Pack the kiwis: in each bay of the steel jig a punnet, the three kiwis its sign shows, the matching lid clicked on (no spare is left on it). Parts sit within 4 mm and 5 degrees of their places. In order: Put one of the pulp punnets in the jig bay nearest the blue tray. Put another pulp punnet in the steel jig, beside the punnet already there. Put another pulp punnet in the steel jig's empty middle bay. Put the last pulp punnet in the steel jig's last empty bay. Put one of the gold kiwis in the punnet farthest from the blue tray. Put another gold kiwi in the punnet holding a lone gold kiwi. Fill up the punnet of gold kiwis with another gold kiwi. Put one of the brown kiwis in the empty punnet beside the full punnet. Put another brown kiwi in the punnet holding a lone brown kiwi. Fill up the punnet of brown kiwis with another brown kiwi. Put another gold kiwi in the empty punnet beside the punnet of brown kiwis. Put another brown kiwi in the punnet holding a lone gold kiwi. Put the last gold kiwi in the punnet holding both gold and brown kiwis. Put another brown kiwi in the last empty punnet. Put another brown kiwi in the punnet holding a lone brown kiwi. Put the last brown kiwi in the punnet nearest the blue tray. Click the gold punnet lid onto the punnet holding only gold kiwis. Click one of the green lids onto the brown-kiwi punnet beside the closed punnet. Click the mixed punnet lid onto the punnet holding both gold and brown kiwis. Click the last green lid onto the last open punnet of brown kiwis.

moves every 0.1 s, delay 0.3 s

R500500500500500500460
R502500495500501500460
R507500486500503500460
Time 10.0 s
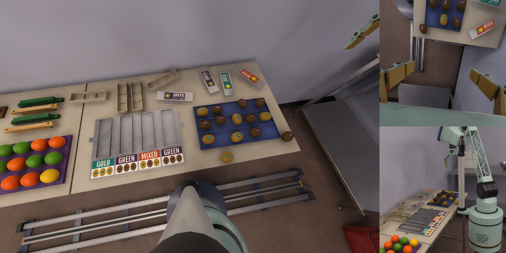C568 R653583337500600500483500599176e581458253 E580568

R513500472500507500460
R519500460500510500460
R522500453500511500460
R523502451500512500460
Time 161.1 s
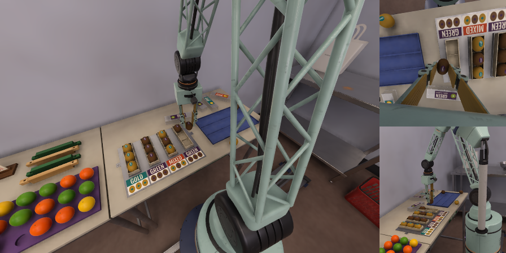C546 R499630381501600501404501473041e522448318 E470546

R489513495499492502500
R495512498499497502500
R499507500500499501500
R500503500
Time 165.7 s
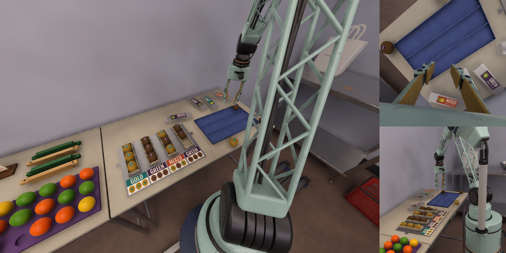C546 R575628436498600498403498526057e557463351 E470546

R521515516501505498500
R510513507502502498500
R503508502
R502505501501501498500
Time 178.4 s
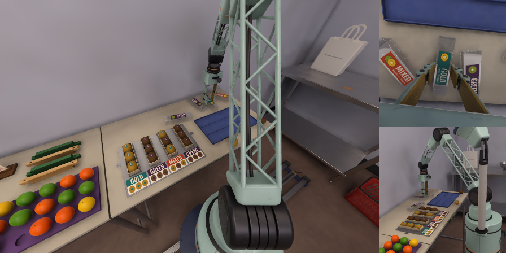C546 R542649468500600500410500457048e541485380 E470546

R470476468499499500500
R465487463
R465492461
R463497460498499500500
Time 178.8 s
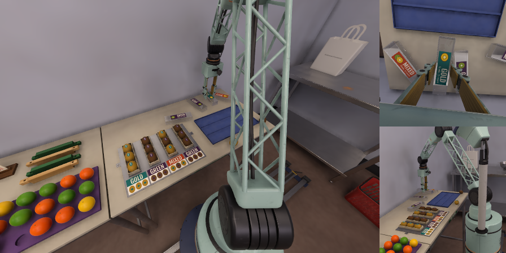C546 R537634463500600501409500458047e539476369 E470546

R463499460
R463501461
R464501460498499501500
R463500460
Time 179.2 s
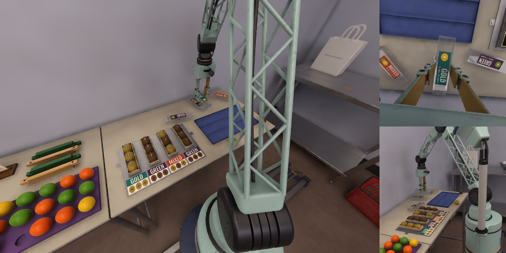C546 R522629446501600502410501456047e531467357 E470546

R464500460
R463501461
R463501461498499501500
R463500461
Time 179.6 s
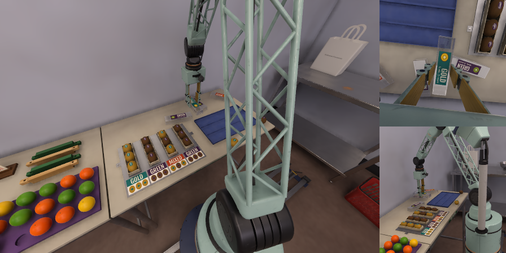C546 R508629431501600502410502456047e523461346 E470546

R464500460498499502500
R464501460
R463501461
R463501460
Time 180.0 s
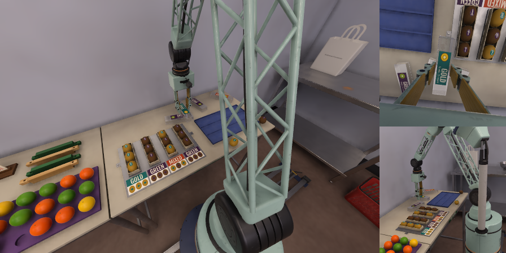C546 R491629414502600502411502455047e515457336 E470546

R463500460498499501500
R463500460
R463501461498499502500
R464501461
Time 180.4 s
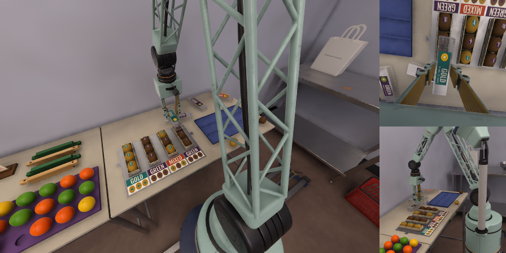C546 R473629394501600502411502454047e508454327 E470546

R463500461
R463500461
R463501460498499502500
R463501459
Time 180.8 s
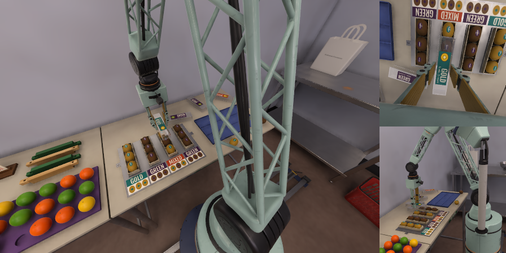C546 R457629377501600502412502453047e501452317 E470546

R464501460
R464501461497499501500
R464502461
R467506465
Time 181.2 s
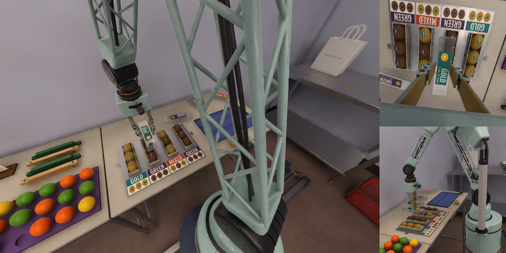C546 R441629360501600502412502453047e493451309 E470546

R472509471498499502500
R482512482
R492512491
R497508497
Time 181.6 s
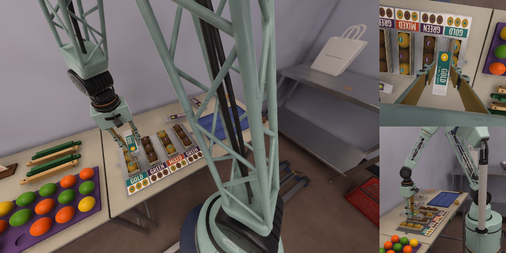C546 R428630345502600502412502452047e485452302 E470546

R498504499
hold
hold
hold
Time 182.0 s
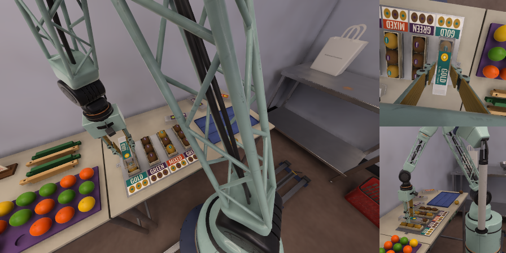C546 R421635338501600501413501451047e480454302 E470546

R500507500
R500514500
R500517501
R500515500
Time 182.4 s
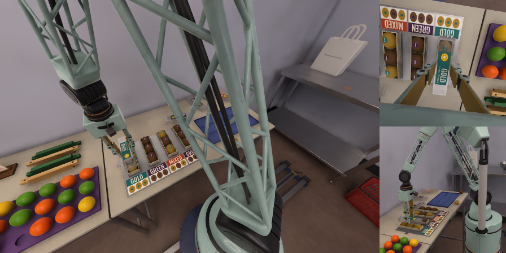C546 R421635338500600500413500451047e480455302 E470546

R500510500
R500506500
R500504500
R500504500
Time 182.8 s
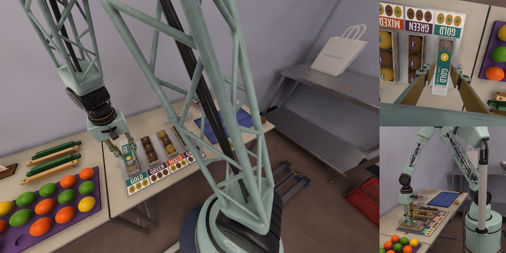C546 R421642338500600500413500451050e475457305 E470546

R500505500
R500503500
R500504500
R500505500
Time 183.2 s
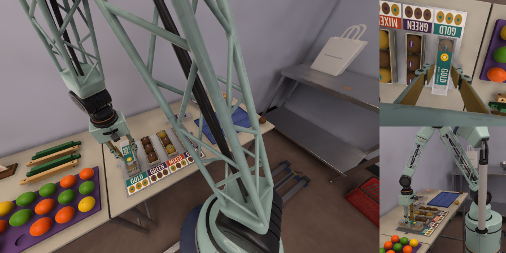C546 R421644338500600500413500451053e473458306 E470546

R500507500
R500507500
hold
R500507500
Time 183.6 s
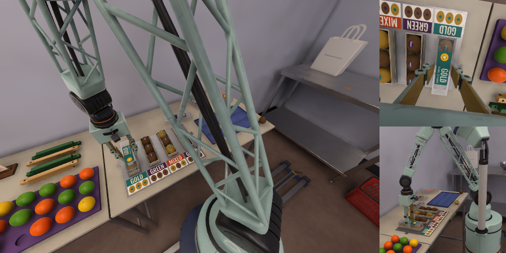C546 R421644338500600500413500451053e473459306 E470546

hold
hold
R500503500
R500500500500500500514
hold
R500500500
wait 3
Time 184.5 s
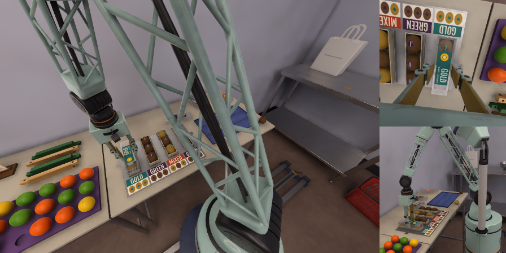C546 R421644338500600500413500451054e473458306 E470546

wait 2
R500490500
R501479501
R508470510500495500500
R515470521500490500500
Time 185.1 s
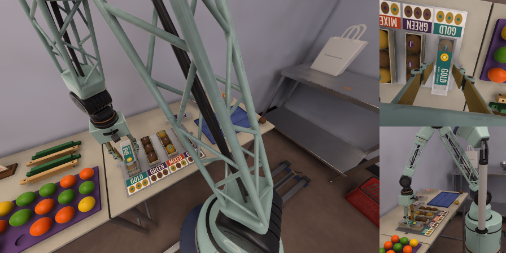C546 R421644338500600500413500451068e473458306 E470546

R524478530500486499500
R528490536500483499500
R529498540500482499500
R530499540501482499500
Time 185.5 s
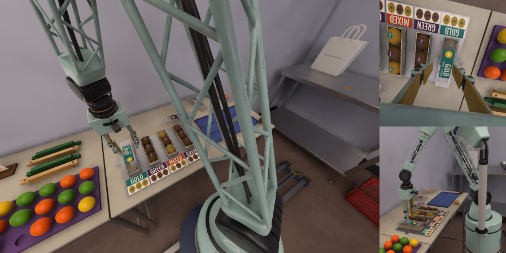C546 R424632343499600500417499445068e483453303 E470546

R529500540501481499500
R529501539501481499500
R530502539502482498500
R530501539502482498500
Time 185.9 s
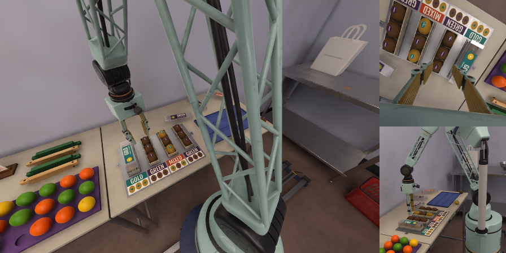C546 R436629359499600499434498425068e492452310 E470546

R529501540502482498500
R530501540502482499500
R530501539502482499500
R530501539502482498500
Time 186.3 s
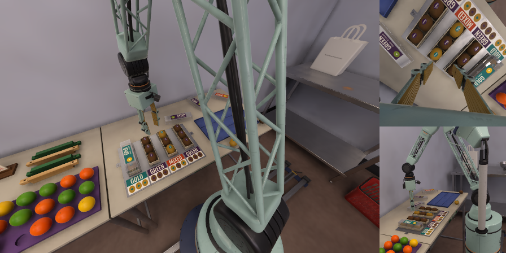C546 R449629376499600498458498409068e497454319 E470546

R529501539502481498500
R529502539502481499500
R530503539502482499500
R529506539502482499500
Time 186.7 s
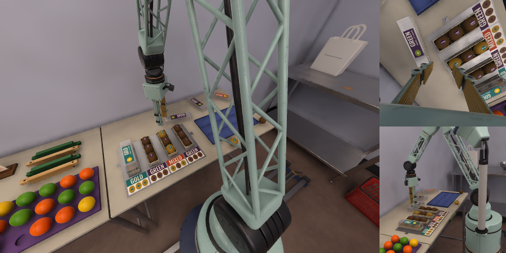C546 R460629391498600498482498402068e503456328 E470546

R527511535502484498500
R523514530502487498500
R514515519502491499500
R507514508502496499500
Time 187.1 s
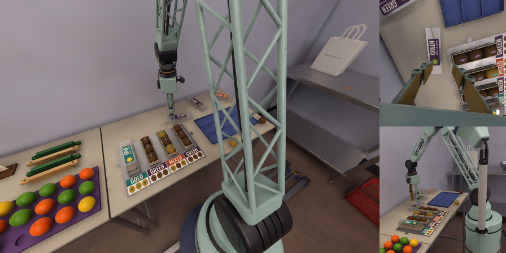C546 R474631410498600498514499401068e508459338 E470546

R503509502
R501505501
R500501500501499499500
hold
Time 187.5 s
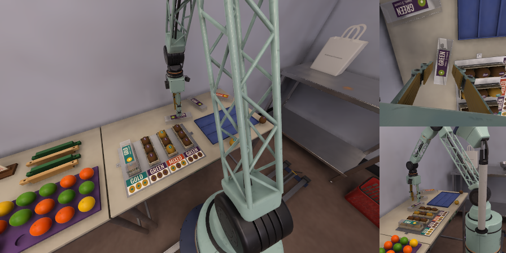C546 R481636419499600499527499404068e510463347 E470546

hold
hold
R500509500
R500518500
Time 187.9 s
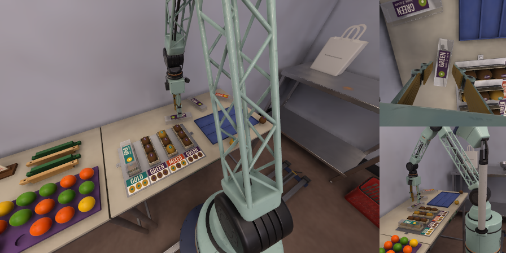C546 R481638419500600500528500404068e509464347 E470546

R500525501
R500526500500499500500
R500521500
R500513499
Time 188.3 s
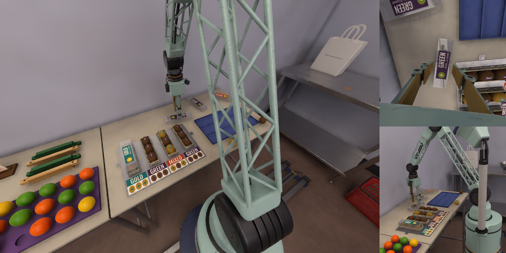C546 R481641419500600500528500404068e508465349 E470546

hold
R500501500
hold
R500500500500500500477
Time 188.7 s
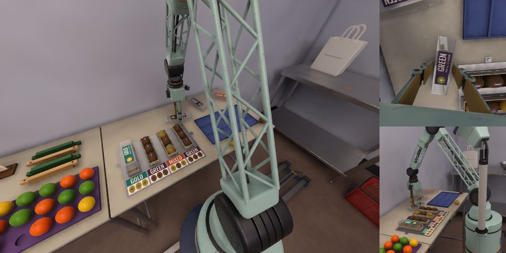C546 R481650419500600500529499404068e506470355 E470546

hold
hold
hold
hold
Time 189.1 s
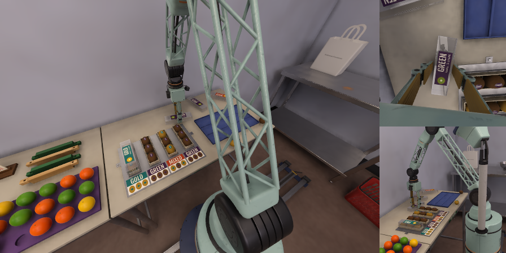C546 R481651419500600500529500404068e506470355 E470546

hold
hold
hold
R500490500
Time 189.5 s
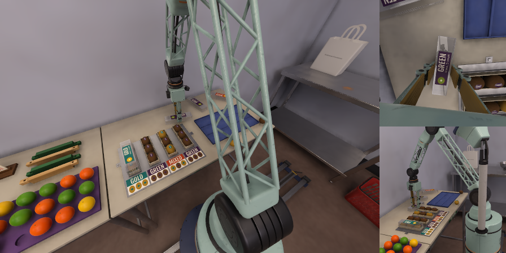C546 R481651419500600500529500404051e506470355 E470546

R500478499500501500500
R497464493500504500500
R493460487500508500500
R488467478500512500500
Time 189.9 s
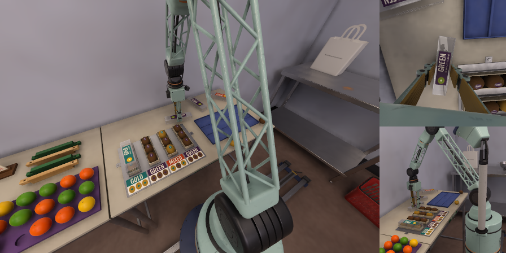C546 R481649419500600500529500404047e506469354 E470546

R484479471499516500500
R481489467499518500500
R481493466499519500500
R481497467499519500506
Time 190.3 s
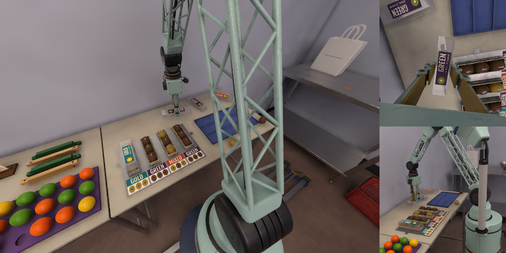C546 R478634414500600501518501402047e509460341 E470546

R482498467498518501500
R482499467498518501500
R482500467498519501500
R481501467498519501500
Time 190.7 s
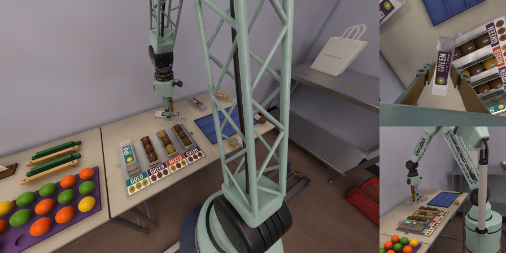C546 R470630399501600502489502401050e506456330 E470546

R482500466499518501500
R482501467499518501500
R482501467498519501500
R481501467498519501500
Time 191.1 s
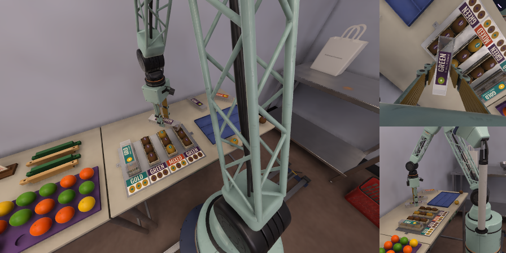C546 R463629386501600501465501406047e503453322 E470546

R481500466498518501500
R482501467499518501500
R482503468498518501500
R483506470498517502500
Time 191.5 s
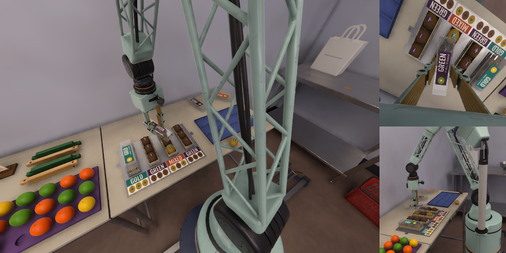C546 R454630370501600501437502423047e500451314 E470546

R486509474498515501500
R491511483498509501500
R495511491499504501500
R498508497499502501500
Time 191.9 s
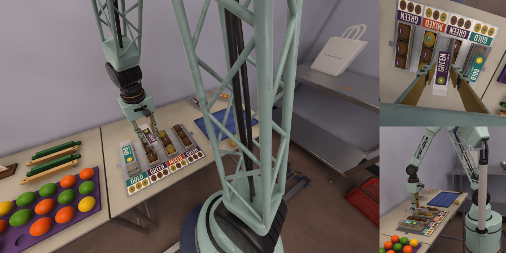C546 R447630358501600502420502440047e496450307 E470546

R499504499499501501500
hold
hold
hold
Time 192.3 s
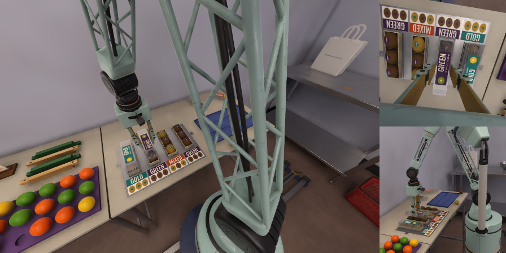C546 R444635351501600501413501450047e492451308 E470546

R500507500
R500514500
R499517500
R500515499
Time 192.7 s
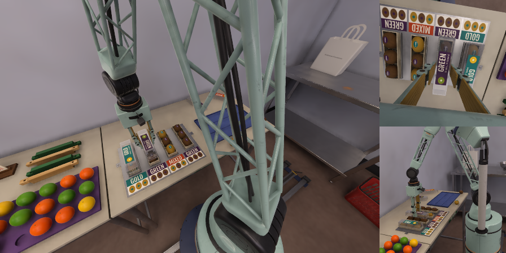C546 R444635351500600500413500451047e492452308 E470546

R500511500
R500506500
R500504500
R500504500500500500490
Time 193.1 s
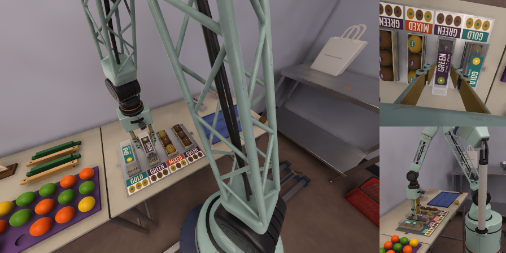C546 R444642351500600500413500451050e487454312 E470546

R500505500500500500490
R500504500
R500505500
R500506500
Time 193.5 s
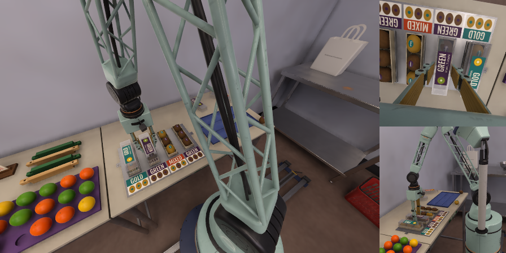C546 R444644351500600500413500451053e486455314 E470546

R500507500
R500508500
hold
hold
hold
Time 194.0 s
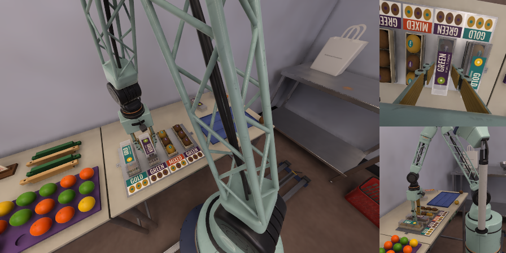C546 R443644351500600500413500451053e485456314 E470546

R500503500
R500500500500500500514
hold
hold
